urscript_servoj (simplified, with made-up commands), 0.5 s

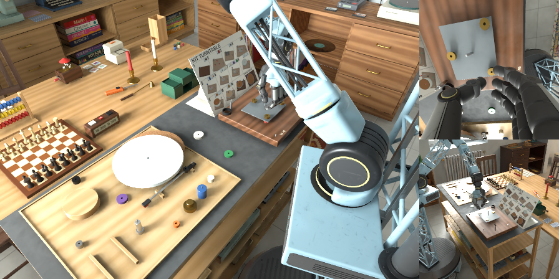R joints 13 45 -62 121 58 48 100, 330 -489 977, 3 -4 -100, -85 52 -4, 11, tips 0 -18 176, 30 16 178, 0 16 178, -30 17 179. Torso joints 559. Base. Camera 223 590 1709, 25 -70 -67, -95 -32 -1
servoj([0.2344, 0.7920, -1.0751, 2.1089, 1.0198, 0.8377, 1.7526])
rq_move(236)
set_thumb([0.000, -0.018, 0.176])
set_index([0.030, 0.016, 0.178])
set_middle([0.000, 0.016, 0.178])
set_ring([-0.030, 0.017, 0.179])
set_torso([0.559])
set_base([0.000, 0.000, 0.0000])

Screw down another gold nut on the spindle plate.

servoj([0.3470, 0.7250, -0.9373, 2.0365, 0.8837, 0.8128, 1.1529])
set_middle([0.000, 0.015, 0.179])
set_ring([-0.030, 0.017, 0.178])
set_base([0.000, 0.000, 0.0001])
